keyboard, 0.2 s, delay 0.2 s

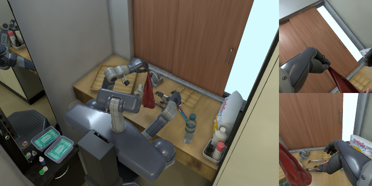R 168 1136 1073, -29 64 71, 81 -24 54, 50, tips 14 14 124, 21 79 125, 4 79 125, -12 80 122, -28 82 110. L 34 989 1162, 65 66 38, -57 75 -33, 0, tips 14 -41 125, 25 -48 125, 4 -48 125, -12 -47 121, -28 -49 110. Base. Camera 2235, -1 72 70, 100 1 0

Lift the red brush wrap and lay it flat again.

R> a4 r13 w1 i2 e1 j3 L> d8 s2 e1 j1
